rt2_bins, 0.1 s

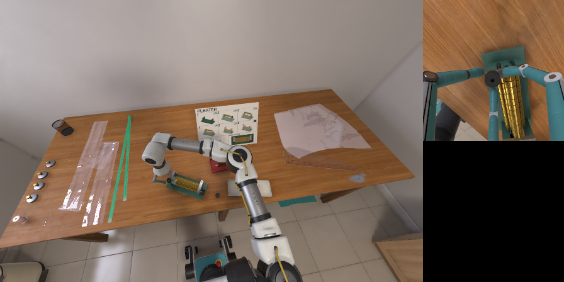R 544 153 897, 0 0 -100, 32 -95 0, 36, tips 0 -24 199, 21 12 199, -21 12 199. Camera 164 -17 1763, 57 -12 -82, -20 -98 0

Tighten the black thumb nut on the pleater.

0 128 128 128 128 128 170 204 128 128 128 128 128 128 128 128 128
